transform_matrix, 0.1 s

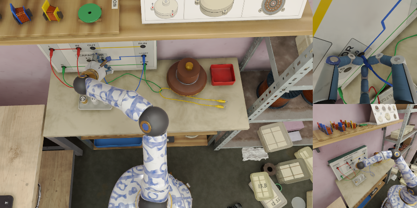R 683 159 106, 73 -18 -66, -69 -13 -72, 14, tips 0 -13 131, 14 8 132, -14 7 132. Base. Camera 55 -16 1129, 36 -4 -93, -13 -99 -1
matrix: -0.045 -0.686 0.726 0.683 -0.976 -0.125 -0.180 0.159 0.214 -0.716 -0.664 0.106; gripper: 0.014; thumb: 0.000 -0.013 0.131; index: 0.014 0.008 0.132; middle: -0.014 0.007 0.132
base: 0.000 0.000 0.000

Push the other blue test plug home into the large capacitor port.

matrix: -0.042 -0.683 0.729 0.683 -0.976 -0.129 -0.177 0.159 0.215 -0.719 -0.661 0.106; gripper: 0.016; thumb: 0.000 -0.015 0.132; index: 0.013 0.009 0.132; middle: -0.014 0.008 0.132
